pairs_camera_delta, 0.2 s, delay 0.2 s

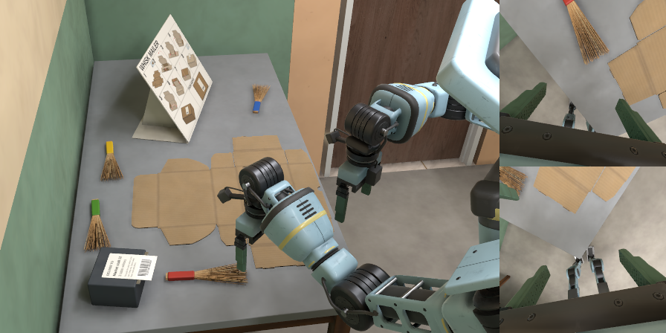R 233 80 1277, -3 80 60, 61 -47 65, 110. L 19 190 1289, -2 80 60, 61 -47 65, 110. Base. Camera 1062, 2 -80 -60

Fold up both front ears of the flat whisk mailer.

R: position x=+0 y=+0 z=+0 | L: position x=+0 y=+0 z=+0 | base forward=-13 left=-32 turn_left=+2.1
